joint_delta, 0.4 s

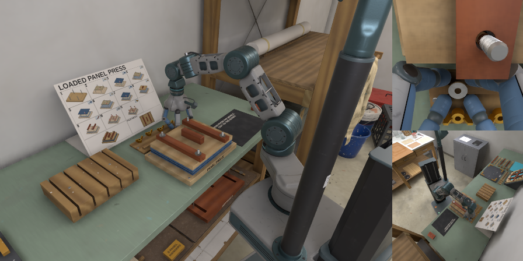R joints 26 -48 34 81 0 65 -40, 628 93 26, 0 0 -100, 48 88 0, 31, tips 0 -25 157, 25 0 157, 0 25 157, -24 0 157. Torso joints 546. Base. Camera -270 623 666, 69 -49 -54, -56 -82 2

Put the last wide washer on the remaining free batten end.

R499501502500500498500476t500509499i491500499m500491499r509500499 B500500500
